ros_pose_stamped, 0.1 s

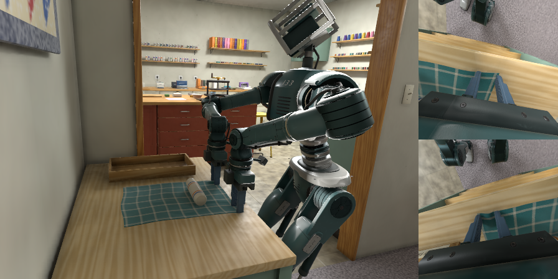R 362 62 853, 0 0 -100, -16 99 0, 29. L 322 263 853, 1 1 -100, -18 98 0, 32. Base. Camera 503 987 1245, -12 -96 -25, -99 11 4
right_pose: {position: {x: 0.3621, y: 0.0620, z: 0.8534}, orientation: {x: 0.082, y: -0.997, z: -0.001, w: 0.002}}
right_gripper: {position: 0.0294}
left_pose: {position: {x: 0.3219, y: 0.2635, z: 0.8534}, orientation: {x: -0.092, y: 0.996, z: 0.002, w: 0.005}}
left_gripper: {position: 0.0323}
base: {forward: 0.0000, left: 0.0000, turn_left: 0.000}

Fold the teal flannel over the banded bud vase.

right_pose: {position: {x: 0.3621, y: 0.0602, z: 0.8454}, orientation: {x: 0.082, y: -0.997, z: 0.001, w: 0.006}}
right_gripper: {position: 0.0334}
left_pose: {position: {x: 0.3217, y: 0.2641, z: 0.8483}, orientation: {x: -0.092, y: 0.996, z: 0.005, w: 0.002}}
left_gripper: {position: 0.0325}
base: {forward: 0.0000, left: 0.0001, turn_left: 0.000}
